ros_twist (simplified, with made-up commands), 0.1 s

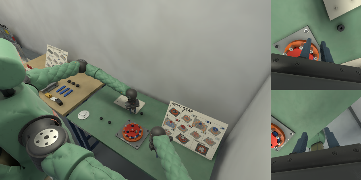R 529 -398 182, 0 0 -100, -33 -94 0, 48. L 687 -7 119, 0 0 -100, 89 -46 0, 26. Base. Camera 122 -678 1159, 50 55 -67, 73 -69 -3

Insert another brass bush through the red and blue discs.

right_twist: {linear: {x: 0.000, y: 0.000, z: 0.000}, angular: {x: 0.00, y: 0.00, z: 0.00}}
right_gripper: {position: 0.048}
left_twist: {linear: {x: 0.126, y: 0.206, z: 0.003}, angular: {x: -0.01, y: 0.00, z: -0.22}}
left_gripper: {position: 0.026}
cmd_vel: {linear: {x: 0.000, y: 0.000}, angular: {z: 0.00}}
